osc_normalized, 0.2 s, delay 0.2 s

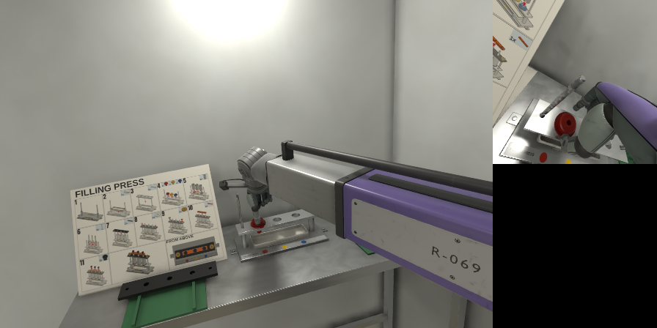R 752 257 966, -1 1 -100, 98 -17 -1, 26, tips 15 16 122, 16 80 123, 7 33 78, -8 30 72, -18 30 64. Base. Camera 8 356 1366, 95 -12 -29, -16 -98 -14

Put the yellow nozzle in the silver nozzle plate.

[-0.010, -0.127, 0.255, -0.005, 0.006, 0.074, 0.46, 0.000, 0.000, 0.000, 0.001, -0.007, -0.001, 0.000, 0.003, 0.012, -0.002, 0.009, 0.006, 0.001, 0.003, 0.031, 0.000, 0.000, 0.000]
